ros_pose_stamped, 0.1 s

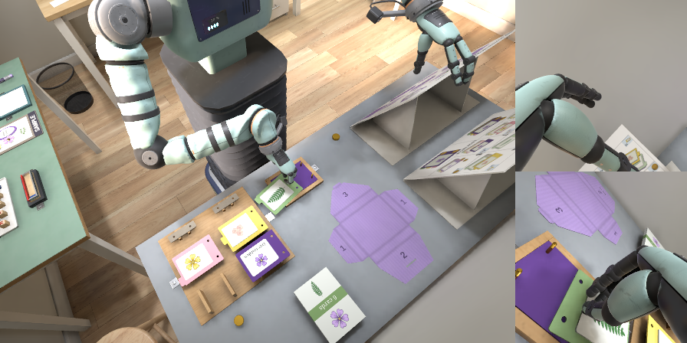R 382 -48 48, 4 0 -100, 100 1 4, 3, tips 13 28 105, 18 45 106, 4 42 106. L 525 210 390, 43 -6 -90, -89 14 -43, 81, tips 13 10 103, 18 -89 104, 3 -89 105. Base. Camera 714 -304 819, -45 22 -86, 57 82 -9
right_pose: {position: {x: 0.3818, y: -0.0478, z: 0.0482}, orientation: {x: 0.705, y: 0.709, z: 0.013, w: 0.014}}
right_gripper: {position: 0.0030}
right_thumb: {thumb_x: 0.0128, thumb_y: 0.0281, thumb_z: 0.1045}
right_index: {index_x: 0.0178, index_y: 0.0453, index_z: 0.1058}
right_middle: {middle_x: 0.0039, middle_y: 0.0420, middle_z: 0.1058}
left_pose: {position: {x: 0.5247, y: 0.2101, z: 0.3903}, orientation: {x: -0.636, y: 0.739, z: -0.168, w: 0.145}}
left_gripper: {position: 0.0806}
left_thumb: {thumb_x: 0.0127, thumb_y: 0.0103, thumb_z: 0.1033}
left_index: {index_x: 0.0178, index_y: -0.0890, index_z: 0.1043}
left_middle: {middle_x: 0.0034, middle_y: -0.0895, middle_z: 0.1053}
base: {forward: 0.0000, left: 0.0000, turn_left: 0.000}

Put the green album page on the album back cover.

right_pose: {position: {x: 0.3823, y: -0.0503, z: 0.0488}, orientation: {x: 0.705, y: 0.709, z: 0.013, w: 0.014}}
right_gripper: {position: 0.0056}
right_thumb: {thumb_x: 0.0128, thumb_y: 0.0271, thumb_z: 0.1045}
right_index: {index_x: 0.0179, index_y: 0.0513, index_z: 0.1058}
right_middle: {middle_x: 0.0039, middle_y: 0.0520, middle_z: 0.1058}
left_pose: {position: {x: 0.5246, y: 0.2100, z: 0.3904}, orientation: {x: -0.636, y: 0.739, z: -0.168, w: 0.145}}
base: {forward: 0.0002, left: 0.0002, turn_left: 0.000}
